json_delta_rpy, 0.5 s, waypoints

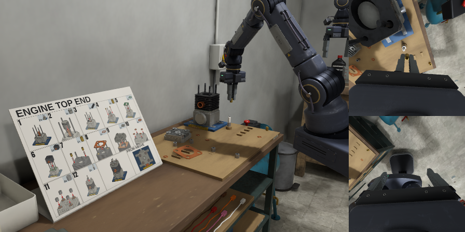R 340 -125 1209, 0 0 -100, 0 -100 0, 110. L 472 315 1012, 0 0 -100, 10 -99 0, 11. Base. Camera -725 959 1298, 92 -28 -27, -29 -96 0

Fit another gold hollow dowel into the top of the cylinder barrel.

{"right": {"position": {"x": 0.1, "y": 0.0, "z": 0.0}, "rotation": {"roll": 0.0, "pitch": -0.1, "yaw": 0.0}}, "left": {"position": {"x": 42.9, "y": 65.9, "z": 83.7}, "rotation": {"roll": 0.4, "pitch": -0.1, "yaw": 0.4}, "grip": 0.00}}
